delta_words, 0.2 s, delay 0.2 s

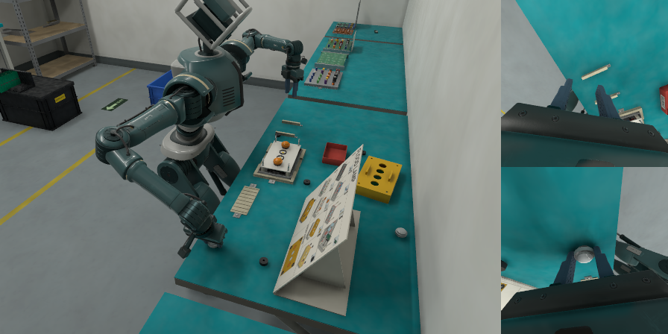R -100 807 758, 16 90 41, -94 1 34, 34. L 203 677 1595, 0 100 -1, 54 -1 -84, 44. Base. Camera 826, 1 57 82, 100 -2 0

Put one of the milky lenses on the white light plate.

R right 9 up 49 away 14 tipaway 0 close 34 L right 0 B500500500
